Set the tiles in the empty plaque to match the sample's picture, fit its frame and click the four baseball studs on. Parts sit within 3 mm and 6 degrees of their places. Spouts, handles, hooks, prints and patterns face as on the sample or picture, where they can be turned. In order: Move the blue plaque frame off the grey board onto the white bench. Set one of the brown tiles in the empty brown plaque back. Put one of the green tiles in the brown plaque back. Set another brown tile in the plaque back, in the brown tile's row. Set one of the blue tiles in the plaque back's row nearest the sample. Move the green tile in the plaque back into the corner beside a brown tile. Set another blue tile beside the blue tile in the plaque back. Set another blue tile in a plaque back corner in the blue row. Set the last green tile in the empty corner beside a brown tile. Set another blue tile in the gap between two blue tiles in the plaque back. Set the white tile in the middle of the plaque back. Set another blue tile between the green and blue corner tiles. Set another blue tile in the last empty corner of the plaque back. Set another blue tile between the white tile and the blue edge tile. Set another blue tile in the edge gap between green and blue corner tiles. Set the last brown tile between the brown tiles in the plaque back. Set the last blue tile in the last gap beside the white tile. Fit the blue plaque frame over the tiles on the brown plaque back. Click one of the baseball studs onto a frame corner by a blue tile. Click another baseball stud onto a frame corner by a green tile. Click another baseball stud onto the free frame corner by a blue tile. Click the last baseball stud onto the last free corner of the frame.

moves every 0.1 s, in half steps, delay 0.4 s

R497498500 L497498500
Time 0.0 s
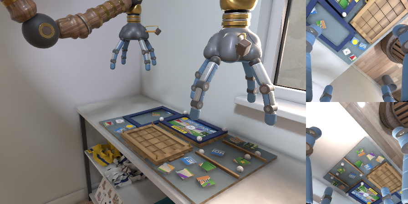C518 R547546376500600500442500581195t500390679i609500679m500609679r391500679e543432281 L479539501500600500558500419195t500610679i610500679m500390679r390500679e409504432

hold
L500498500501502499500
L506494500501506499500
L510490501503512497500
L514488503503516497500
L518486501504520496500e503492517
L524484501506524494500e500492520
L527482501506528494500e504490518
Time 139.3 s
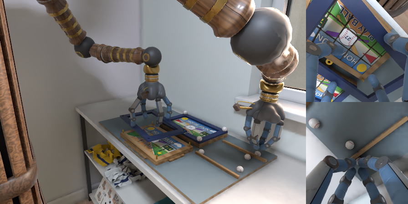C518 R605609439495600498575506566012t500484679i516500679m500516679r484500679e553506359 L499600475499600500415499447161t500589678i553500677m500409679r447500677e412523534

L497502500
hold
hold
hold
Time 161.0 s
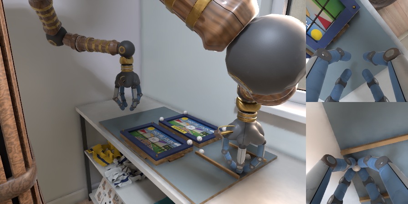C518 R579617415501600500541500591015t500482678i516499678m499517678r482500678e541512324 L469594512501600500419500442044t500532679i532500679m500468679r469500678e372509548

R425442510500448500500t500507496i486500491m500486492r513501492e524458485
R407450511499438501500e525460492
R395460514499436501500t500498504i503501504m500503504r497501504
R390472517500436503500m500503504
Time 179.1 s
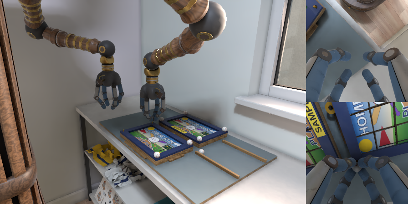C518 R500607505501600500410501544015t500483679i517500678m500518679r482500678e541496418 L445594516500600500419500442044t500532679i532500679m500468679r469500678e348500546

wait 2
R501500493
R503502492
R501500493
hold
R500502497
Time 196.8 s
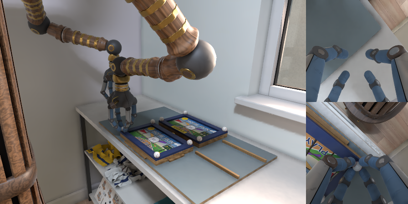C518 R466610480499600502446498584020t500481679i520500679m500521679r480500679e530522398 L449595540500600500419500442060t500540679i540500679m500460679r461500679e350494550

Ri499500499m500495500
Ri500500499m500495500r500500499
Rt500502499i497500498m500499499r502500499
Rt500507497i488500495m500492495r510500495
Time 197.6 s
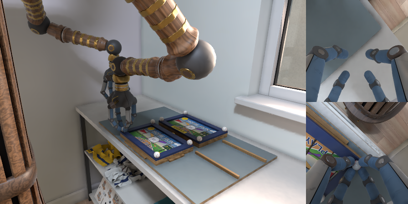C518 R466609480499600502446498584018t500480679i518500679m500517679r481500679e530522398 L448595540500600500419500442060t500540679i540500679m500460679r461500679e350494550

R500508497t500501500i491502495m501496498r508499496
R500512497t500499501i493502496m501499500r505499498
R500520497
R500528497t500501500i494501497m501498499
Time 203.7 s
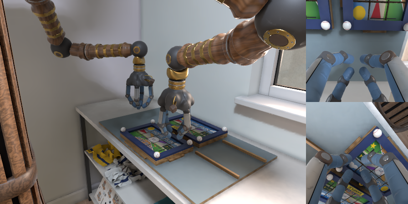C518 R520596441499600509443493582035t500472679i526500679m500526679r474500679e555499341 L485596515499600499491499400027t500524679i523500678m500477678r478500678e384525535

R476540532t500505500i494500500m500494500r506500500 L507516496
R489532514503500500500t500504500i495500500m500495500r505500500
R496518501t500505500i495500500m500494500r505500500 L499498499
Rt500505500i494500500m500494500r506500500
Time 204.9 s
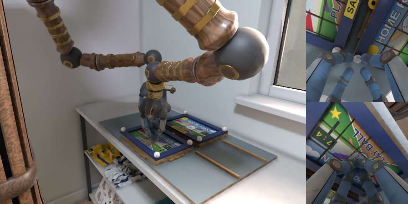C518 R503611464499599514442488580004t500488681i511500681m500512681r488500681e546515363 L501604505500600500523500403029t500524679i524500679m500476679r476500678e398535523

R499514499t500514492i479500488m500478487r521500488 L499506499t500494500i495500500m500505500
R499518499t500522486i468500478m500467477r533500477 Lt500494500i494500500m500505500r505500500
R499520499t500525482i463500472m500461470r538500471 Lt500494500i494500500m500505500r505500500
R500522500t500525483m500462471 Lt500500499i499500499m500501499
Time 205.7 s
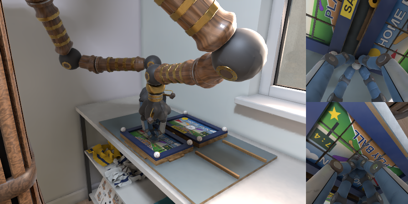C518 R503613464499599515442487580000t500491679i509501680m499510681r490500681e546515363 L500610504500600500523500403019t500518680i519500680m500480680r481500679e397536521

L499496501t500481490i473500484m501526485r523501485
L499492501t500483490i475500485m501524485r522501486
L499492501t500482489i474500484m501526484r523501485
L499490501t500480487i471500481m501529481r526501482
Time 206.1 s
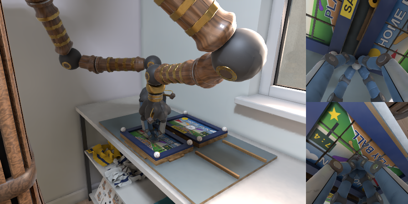C518 R503613464499599515441487580000t500491679i509501679m499510681r490500680e546515363 L500611504500600500523500403015t500517679i518500679m500482679r483499678e398536521

L499488501t500478486i468500479m501532479r529501480
Lt500477485i467500477m501533478r530501479
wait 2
R500526500e496504507 L499486501
R501528501 L499484501
L500490500t500479487i470499480m502530480r527502482
R501530501 L501496499t500483490i476499485m502524485r521502486
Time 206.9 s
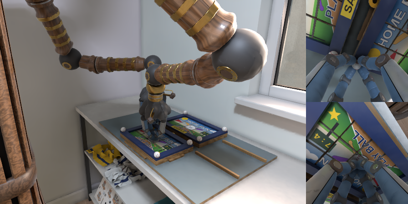C518 R503613464498599515441487580000t500491679i509501679m499510681r490500680e546515363 L500610504500600500523500403014t500516679i517500679m499482679r483499678e397536521

L500496500
L500496500r521502487
L500496500
hold
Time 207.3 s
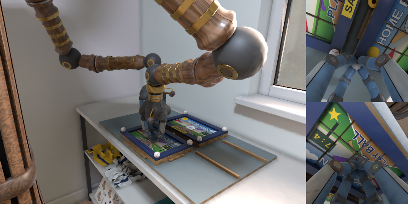C518 R503613464499599515442487580000t500491679i508501679m499510681r490500680e546515364 L500608504500600500523500403015t500516679i517500679m500482679r483499678e397536521

hold
hold
R500522500 L500502500499512501500e506490514
R500514500 L500504500499520501500
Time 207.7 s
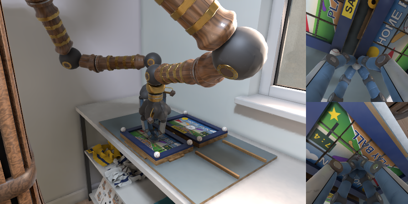C518 R503613464499599515442487580000t500491679i508501679m499510681r490500680e546515364 L500607504500600500523500403015t500516679i517500679m500482679r483499678e398536521

R500506500 L500504500500514500500i474499484m502526484r523502486
R500496500 L499504499i476499485m503525485r521503487
R500486500 L497502497
R499478499 L497502497
R497478497 L497506497
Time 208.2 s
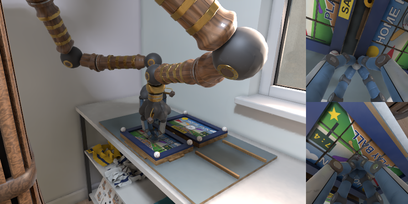C518 R503613464499599515442487580000t500491679i509501679m499510681r490500680e546515364 L500608505500600500516500401015t500516679i517500679m500482679r483499678e398534524

R499482499 L497508497
R499488499 Li474499484m503526484r523503486
Li476499485m503525485r521503487
hold
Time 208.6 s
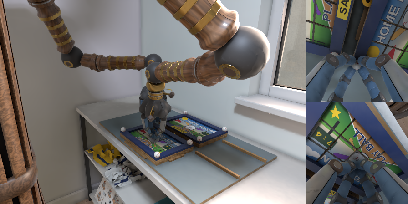C518 R503610465499599515442487580000t500491679i509500680m499510681r490500680e547514363 L501609505500600500514500401015t500516679i517500679m500482679r483499678e398534524

Rt500519488i471500480m501469479r530500479
R500498497t500515490i477500484m500475483r524499483 L499500499
R504484493t500504495i489500491m499488490r512499490 L499506499
R511466483499500499500t500482501i514500498m499513497r484498500 L499512499
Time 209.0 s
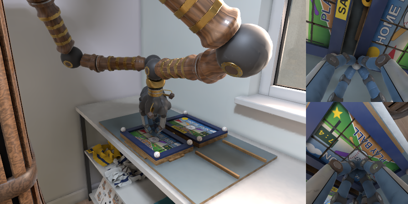C518 R503608464499599515442487580000t500491679i509500680m499510681r490500680e548513363 L500610504500600500514500401015t500516679i517500679m500482679r483499678e398535523

R526458463496500499500t500474500i527500500m498527500r472498499 L499520499i474499484m503526484r523503486
R541458442494500500500t500473501i531500501m499531500r473499501 L497528500t500480488i471499481m503529481r526503483
R555464425493500501500t500482499r478500500 L499528499t500478486i468500479m500532479r529501481
R563470415492500500500m501511500r489501500 L499526499t500482489i474500484m500526484r524501485
R567476411492500500500t500497500i504500500r495501500 L499516499t500494497i491500496m500509496r508500496e506498503
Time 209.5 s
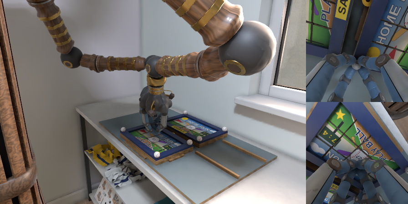C518 R504604463499599515442487580004t500487678i511500678m499511679r488499679e549511361 L501610504500600500514500401015t500516679i517500679m500482679r483499678e398535523

R568480410492500500500r499501500 L499504499t500501500i501500500m500499500r499500500
R567486408492500500500t500501500i499500500 L499500499t500502500i502500500r499500500
R564488408492500500500t500501500 L497498500t500502500i502500500m501498500r499500500
R563490407492500500500t500501500m501499500r501501500e503440429 L497496500t500502500i502500500m501498500r499500500
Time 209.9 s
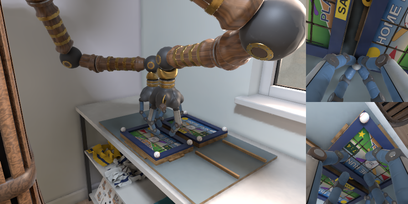C518 R515596447500599511442491581061t500459678i540500679m498540679r461498679e555501346 L500611504500600500514500401014t500516679i517500679m499482679r483499678e398535522

R561496408492500500500t500501500e500442435 L499490499t500506500i506500500m501495500r495500500
R557502418493500499500e496454448 L499476499m501495500r493501500
R547506434494500500500 L496466501t500502500i502500500m500499500r497501500
R533510453 L487462507t500504500i505500500m500496500r494501501
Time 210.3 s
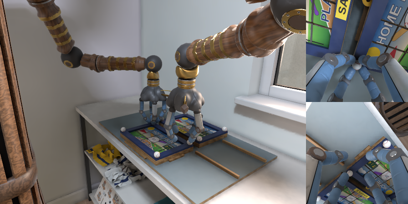C518 R531592426500600505442496581062t500459679i541500679m499541679r459499679e557489327 L501610504500600500514500401020t500519679i519500679m499480679r480499679e398535523

R520514472 L476464513t500503500i503500500m500498500r497500501
R506508489 L455466522t500508500i508500500m500492500r492500500e462488518
R500502497499500499500 L433466532t500512500i512500500m500488500r488500500e439484524
L416468544500500500500t500512500i512500500m500487500r488500500e422482521
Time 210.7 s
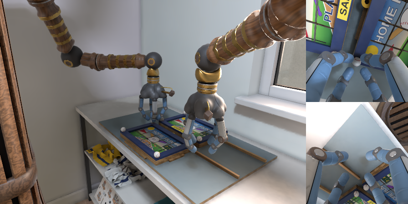C518 R544593408500600501441499581060t500460679i540500679m500540679r460500679e555478314 L501606504500600500514500401029t500524679i524500679m500475679r475500678e398534524

L406472548r492500500e412480519
L404476548e408474515
L404482548e408470512
L412492545
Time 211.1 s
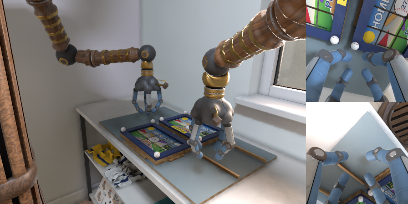C518 R547595404500600500441500581060t500460679i540500679m500540679r460500679e554477311 L492598509500600500514500401043t500532679i531500679m500469679r468500679e388531528

L426500537
L449508525
L469514517
L486510506
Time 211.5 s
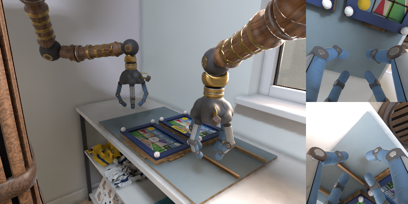C518 R547595404500600500442500581060t500460679i540500679m500540679r460500679e554477311 L471592519501600500514500401060t500540679i539500679m500460679r461500679e367526531

hold
hold
hold
R497498500
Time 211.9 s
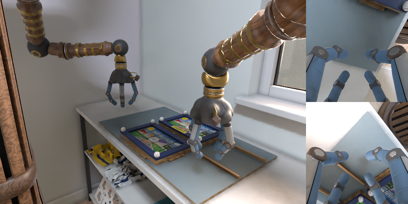C518 R547595404500600500442500581060t500460679i540500679m500540679r460500679e555478311 L459594526500600500513500401060t500540679i539500679m500460679r461500679e355522530

hold
hold
hold
hold
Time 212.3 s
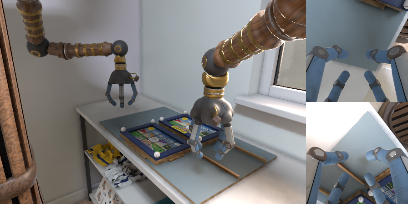C518 R547595404500600500441500581060t500460679i540500679m500540679r460500679e555478312 L459594526500600500514500401060t500540679i539500679m500460679r461500679e354522530

hold
hold
hold
hold
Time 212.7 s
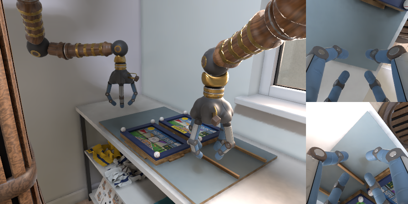C518 R547595404500600500441500581060t500460679i540500679m500540679r460500679e555478312 L459594526500600500514500401060t500540679i539500679m500460679r461500679e355522530

hold
hold
hold
hold
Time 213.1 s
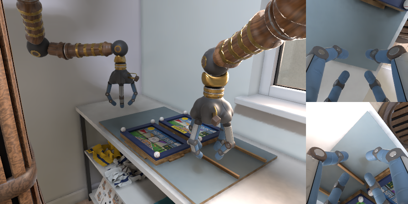C518 R547595404500600500441500581060t500460679i540500679m500540679r460500679e555478312 L459594526500600500514500401060t500540679i539500679m500460679r461500679e355522530

done
